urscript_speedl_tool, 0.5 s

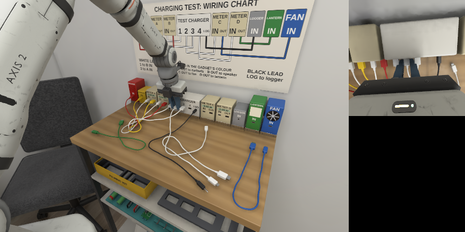R -11 348 691, 13 97 22, 86 0 -50, 16. Base. Camera 398, -2 50 87, 100 5 0

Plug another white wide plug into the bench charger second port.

speedl(in_tool([0.000, 0.000, 0.000, 0.00, -0.01, 0.00]), a=5)
rq_move(184)
set_base([0.000, 0.000, 0.000])
